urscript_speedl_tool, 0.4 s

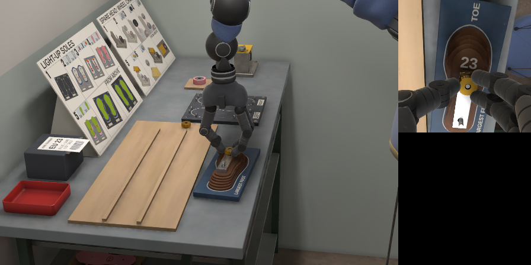R 54 715 1517, 5 100 -1, 98 -5 -19, 13, tips 0 -17 175, 15 18 176, -15 19 178. Camera 789, -1 41 91, 100 3 0

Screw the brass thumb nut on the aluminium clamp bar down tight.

speedl(in_tool([0.001, 0.000, 0.001, 0.00, -0.02, 0.29]), a=5)
rq_move(255)
set_thumb([0.000, 0.000, 0.000])
set_index([0.000, 0.000, 0.000])
set_middle([0.000, 0.000, 0.000])
